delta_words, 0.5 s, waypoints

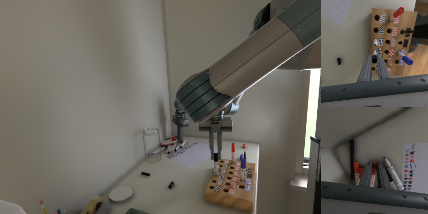R 98 515 1295, -6 99 10, 49 12 -86, 16. L 204 392 765, 0 100 0, 97 0 -26, 16. Base. Camera 530, -2 21 98, 100 8 0

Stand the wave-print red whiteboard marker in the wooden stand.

R up 6 near 1 open 15 L down 1 close 6 B500500500
